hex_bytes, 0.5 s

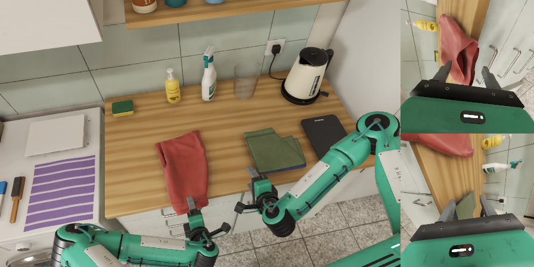R 156 858 399, -22 50 84, -12 -87 48, 60. L -48 985 338, -23 47 85, 13 88 -45, 75. Base. Camera 1871, -1 83 56, 100 2 0

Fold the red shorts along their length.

80080080080080080073D7FC7B189080080080050E800800800
